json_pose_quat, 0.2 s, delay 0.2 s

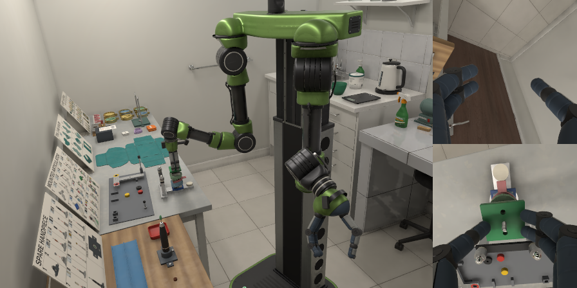R 316 -421 939, 0 0 -100, 36 93 0, 37, tips 0 -27 145, 12 27 147, -12 27 147. L 388 562 1093, 41 46 -79, -38 87 31, 67, tips 0 42 145, 12 -42 147, -12 -41 147. Base. Camera 986 983 1705, -50 -77 -40, -81 58 -8
{"right": {"position": [0.316, -0.421, 0.939], "rotation": [0.002, -0.184, -0.983, -0.001], "gripper": 0.037, "thumb": [0.000, -0.027, 0.145], "index": [0.012, 0.027, 0.147], "middle": [-0.012, 0.027, 0.147]}, "left": {"position": [0.388, 0.562, 1.093], "rotation": [0.253, -0.146, 0.934, 0.205], "gripper": 0.067, "thumb": [0.000, 0.042, 0.145], "index": [0.012, -0.042, 0.147], "middle": [-0.012, -0.041, 0.147]}, "base": [0.000, 0.000, 0.000]}

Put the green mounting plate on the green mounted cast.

{"right": {"position": [0.315, -0.421, 0.930], "gripper": 0.022, "thumb": [0.000, -0.012, 0.140], "index": [0.012, 0.015, 0.143], "middle": [-0.012, 0.015, 0.143]}, "left": {"middle": [-0.012, -0.042, 0.147]}}
